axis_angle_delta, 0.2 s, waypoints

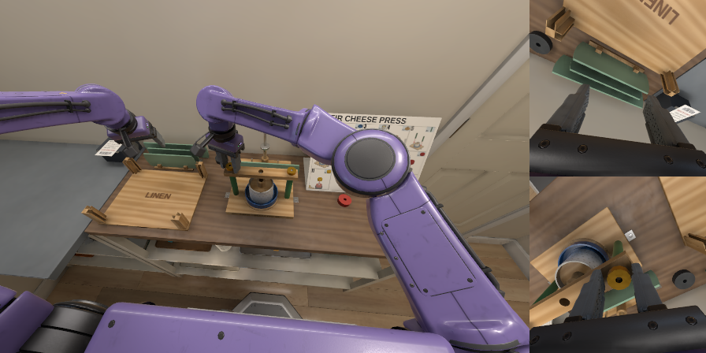R 506 147 181, 0 0 -100, 37 93 0, 38. L 553 432 210, 40 14 -91, -35 94 0, 74. Base. Camera 126 6 604, 63 5 -78, 8 -100 0

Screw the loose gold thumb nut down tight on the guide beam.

right position: 0.0 0.0 0.0; rotation: 0.00 0.00 1.00 32.5
base: 0.0 0.0 0.0
